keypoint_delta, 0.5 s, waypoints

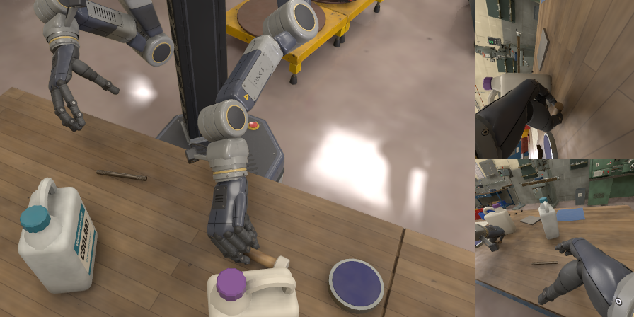R -299 587 673, 64 70 -32, -42 -3 -91, 96, tips 15 -12 123, 21 106 124, 4 106 125, -13 107 122, -28 104 102. L 15 677 379, 53 79 -31, 49 0 87, 7, tips 15 -31 124, 15 -62 125, 7 -44 69, -10 -41 61, -21 -40 55. Camera 705, 0 75 66, 100 1 0

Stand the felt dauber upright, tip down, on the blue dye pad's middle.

R500500501501500499501499499 L501472502496500494503499507t500497499i501504500m500500500r500500500l500500500
